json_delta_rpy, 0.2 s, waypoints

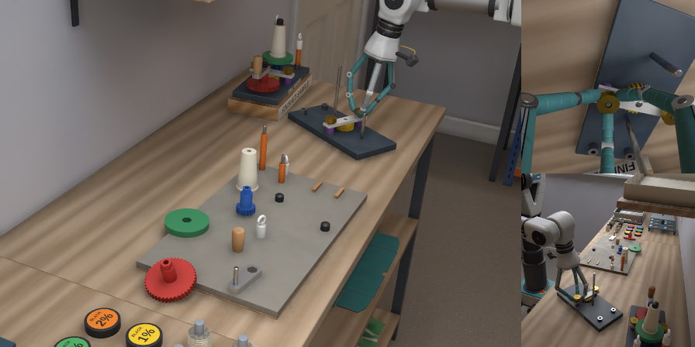R 618 -525 60, 17 7 -98, 61 77 16, 21, tips 0 -16 198, 14 9 199, -16 8 200. Base. Camera 55 1030 746, 42 -78 -47, -87 -50 6

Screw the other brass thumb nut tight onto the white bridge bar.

{"arm": {"position": {"x": 2.0, "y": -0.5, "z": -0.7}, "rotation": {"roll": 5.0, "pitch": 3.8, "yaw": -32.9}, "grip": 0.03, "thumb": {"thumb_x": 0.0, "thumb_y": 7.0, "thumb_z": -2.0}, "index": {"index_x": -12.0, "index_y": -3.0, "index_z": -4.0}, "middle": {"middle_x": 15.0, "middle_y": -10.0, "middle_z": -7.0}}, "base": {"forward": 0.1, "left": -0.1, "turn_left": 0.0}}
